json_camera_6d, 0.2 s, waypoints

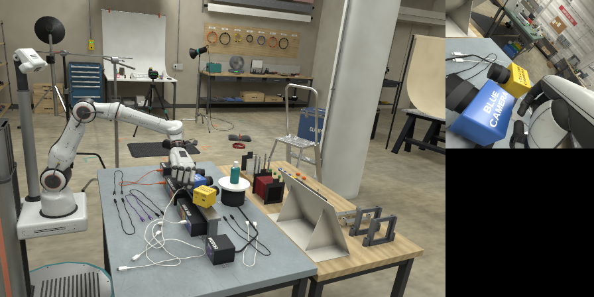R -182 191 1562, -14 98 16, 50 21 -84, 2, tips 24 50 155, 27 81 157, 9 64 90, -15 61 80, -31 59 72. Base. Camera 836, 8 -95 -31
{"arm": {"position": [-0.182, 0.191, 1.562], "rotation": [0.853, 0.033, 0.521, 0.504, 0.208, -0.838], "gripper": 0.002, "thumb": [0.024, 0.050, 0.155], "index": [0.027, 0.081, 0.157], "middle": [0.009, 0.064, 0.090], "ring": [-0.015, 0.061, 0.080], "little": [-0.031, 0.059, 0.072]}, "base": [0.000, 0.000, 0.000]}

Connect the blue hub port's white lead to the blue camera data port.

{"arm": {"position": [-0.178, 0.190, 1.565], "rotation": [0.853, 0.034, 0.520, 0.504, 0.205, -0.839], "gripper": 0.000, "thumb": [0.028, 0.075, 0.140], "index": [0.031, 0.057, 0.142], "middle": [0.009, 0.064, 0.090], "ring": [-0.015, 0.061, 0.080], "little": [-0.031, 0.060, 0.073]}, "base": [0.000, 0.000, 0.001]}
